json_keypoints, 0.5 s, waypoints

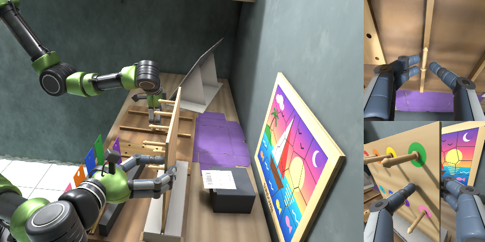R 623 -389 227, 92 38 0, 38 -92 0, 30, tips 0 -24 146, 12 23 147, -12 23 147. L 644 63 63, 13 -3 -99, 23 97 0, 16, tips 0 17 145, 12 -16 147, -12 -16 146. Base. Camera 565 -845 614, 16 85 -50, 99 -13 9
{"right": {"points": [512.2, -434.7, 226.9, 613.7, -365.9, 226.9, 632.7, -412.0, 226.9], "thumb": [0.0, -23.7, 145.5], "index": [11.5, 23.0, 146.9], "middle": [-11.5, 23.4, 146.9]}, "left": {"points": [628.0, 66.4, 182.3, 648.4, 80.4, 63.5, 639.9, 45.1, 63.4], "thumb": [0.0, 17.3, 145.1], "index": [11.5, -16.2, 146.5], "middle": [-11.5, -15.9, 146.4]}, "base": [0.0, 0.0, 0.000]}

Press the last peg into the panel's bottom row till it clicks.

{"right": {"points": [512.1, -434.7, 227.0, 613.5, -365.8, 227.0, 632.6, -412.1, 227.0], "thumb": [0.0, -23.6, 145.6], "index": [11.5, 22.4, 146.0], "middle": [-11.5, 23.3, 146.9]}, "left": {"points": [630.6, 64.9, 162.9, 650.1, 76.7, 44.0, 643.2, 46.3, 43.9], "thumb": [0.0, 14.9, 143.9], "index": [11.5, -14.2, 146.1], "middle": [-11.5, -13.4, 145.7]}}
